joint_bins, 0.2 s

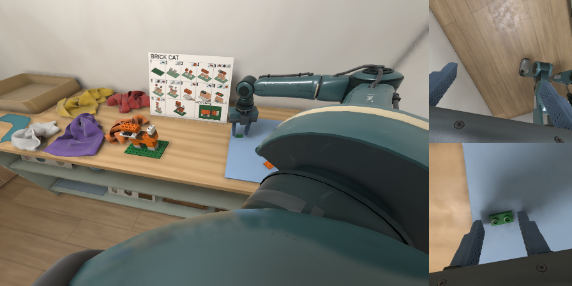R joints 65 90 -77 108 86 -78 59, 353 -469 34, 0 -1 -100, -66 -75 1, 45. L joints 19 103 -6 108 106 -99 16, 336 469 225, 0 0 -100, 0 -100 0, 110. Torso joints 355. Base. Head -44 46. Camera 87 -56 464, 50 -48 -72, -69 -72 0

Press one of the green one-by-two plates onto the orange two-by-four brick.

125 127 126 127 126 133 128 105 129 128 127 128 128 128 128 255 128 128 128 128 128 128
